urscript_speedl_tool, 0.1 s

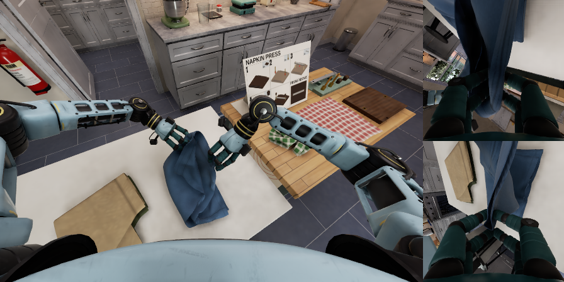R 15 426 211, -53 77 -34, 65 64 42, 0, tips 19 -10 130, 19 6 127, -19 5 128, -19 -5 128. L -93 469 319, 78 55 -29, 2 45 89, 0, tips 18 9 128, 19 -8 128, -19 -10 130, -19 7 128. Base. Head 0 54. Camera 621, 0 81 58, 100 0 0

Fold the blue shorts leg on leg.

speedl(in_tool([-0.006, 0.064, 0.015, 0.16, -0.01, 0.01]), a=5) # right
rq_move(255) # right
set_thumb([0.000, 0.000, 0.000]) # right
set_index([0.000, 0.000, 0.000]) # right
set_middle([0.000, 0.000, 0.000]) # right
set_ring([0.000, 0.000, 0.000]) # right
speedl(in_tool([0.010, 0.033, 0.037, 0.00, 0.23, -0.16]), a=5) # left
rq_move(255) # left
set_thumb([0.000, 0.000, 0.000]) # left
set_index([0.000, 0.000, 0.000]) # left
set_middle([0.000, 0.000, 0.000]) # left
set_ring([0.000, 0.000, 0.000]) # left
set_base([0.000, 0.000, 0.00])
set_head([0.00, 0.00])
